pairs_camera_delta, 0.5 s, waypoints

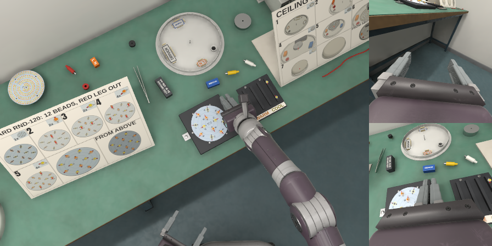R 132 -73 1426, -34 -54 77, 90 -42 10, 7. L 16 324 1444, 50 -73 46, 86 49 -15, 94. Base. Camera 2218, 0 -25 -97

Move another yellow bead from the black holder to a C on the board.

R: position x=-24 y=+12 z=+1 rotation rx=-0.2 ry=+0.8 rz=+4.1 grip=+1 | L: position x=+0 y=+0 z=+0 | base forward=+0 left=+0 turn_left=+0.0
